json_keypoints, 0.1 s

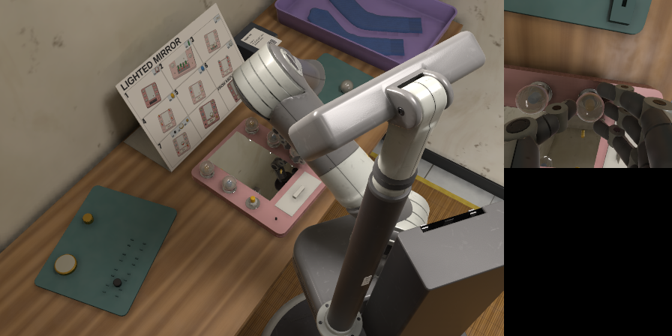R 492 24 64, 1 0 -100, -78 -63 -1, 34, tips 0 -27 176, 30 20 176, 0 30 179, -30 19 176. Base. Camera -357 431 1270, 55 -18 -81, -31 -95 0
{"arm": {"points": [491.7, 24.1, 184.0, 513.5, 41.3, 64.1, 471.3, 7.2, 63.8], "thumb": [0.0, -27.0, 175.6], "index": [30.3, 20.1, 176.1], "middle": [0.0, 30.5, 178.5], "ring": [-30.3, 19.3, 176.3]}, "base": [0.0, 0.0, 0.000]}

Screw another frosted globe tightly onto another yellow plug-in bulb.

{"arm": {"points": [492.0, 22.1, 182.8, 511.1, 26.2, 62.8, 472.5, 18.7, 62.9], "thumb": [0.0, -15.5, 172.2], "index": [30.3, 20.9, 176.2], "middle": [0.0, 17.4, 175.2], "ring": [-30.3, 20.1, 176.4]}, "base": [-0.1, 0.0, 0.000]}
